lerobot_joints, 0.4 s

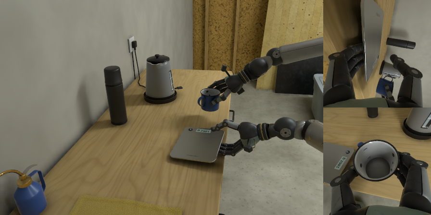R joints 55 6 -77 59 -23 -9 145, 676 180 100, 43 69 -58, 85 -53 0, 75, tips 0 -47 145, 23 43 147, 0 46 147, -23 43 147. L joints -18 10 -29 103 67 -17 -172, 461 324 53, 73 59 -34, 26 21 94, 62, tips 0 41 145, 23 -38 147, 0 -39 147, -23 -39 147. Torso joints 908. Camera -198 916 632, 78 -43 -45, -50 -86 -5
{"right_j1.pos": 54.7, "right_j2.pos": 6.2, "right_j3.pos": -77.4, "right_j4.pos": 58.9, "right_j5.pos": -22.6, "right_j6.pos": -9.5, "right_j7.pos": 145.3, "right_grip.pos": 60, "right_thumb_x.pos": 0.0, "right_thumb_y.pos": -47.4, "right_thumb_z.pos": 145.1, "right_index_x.pos": 23.0, "right_index_y.pos": 43.4, "right_index_z.pos": 146.5, "right_middle_x.pos": 0.0, "right_middle_y.pos": 45.7, "right_middle_z.pos": 146.6, "right_ring_x.pos": -23.0, "right_ring_y.pos": 42.7, "right_ring_z.pos": 146.6, "left_j1.pos": -17.7, "left_j2.pos": 10.1, "left_j3.pos": -29.5, "left_j4.pos": 102.5, "left_j5.pos": 67.4, "left_j6.pos": -16.7, "left_j7.pos": -172.3, "left_grip.pos": 49, "left_thumb_x.pos": 0.0, "left_thumb_y.pos": 41.2, "left_thumb_z.pos": 144.9, "left_index_x.pos": 23.0, "left_index_y.pos": -38.3, "left_index_z.pos": 146.7, "left_middle_x.pos": 0.0, "left_middle_y.pos": -38.5, "left_middle_z.pos": 146.7, "left_ring_x.pos": -23.0, "left_ring_y.pos": -38.9, "left_ring_z.pos": 147.0, "t1.pos": 908.3}

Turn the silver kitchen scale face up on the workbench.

{"right_j1.pos": 54.6, "right_j2.pos": 6.3, "right_j3.pos": -77.4, "right_j4.pos": 59.2, "right_j5.pos": -22.6, "right_j6.pos": -9.6, "right_j7.pos": 145.4, "right_grip.pos": 48, "right_thumb_x.pos": 0.0, "right_thumb_y.pos": -21.5, "right_thumb_z.pos": 141.2, "right_index_x.pos": 23.0, "right_index_y.pos": 28.8, "right_index_z.pos": 144.9, "right_middle_x.pos": 0.0, "right_middle_y.pos": 31.0, "right_middle_z.pos": 145.7, "right_ring_x.pos": -23.0, "right_ring_y.pos": 28.2, "right_ring_z.pos": 144.8, "left_j1.pos": -18.2, "left_j2.pos": 10.4, "left_j3.pos": -30.3, "left_j4.pos": 103.4, "left_j5.pos": 68.3, "left_j6.pos": -17.1, "left_j7.pos": -172.7, "left_grip.pos": 48, "left_thumb_x.pos": 0.0, "left_thumb_y.pos": 40.8, "left_thumb_z.pos": 144.9, "left_index_x.pos": 23.0, "left_index_y.pos": -38.2, "left_index_z.pos": 145.8, "left_middle_x.pos": 0.0, "left_middle_y.pos": -37.5, "left_middle_z.pos": 146.7, "left_ring_x.pos": -23.0, "left_ring_y.pos": -37.6, "left_ring_z.pos": 146.0, "t1.pos": 908.0}
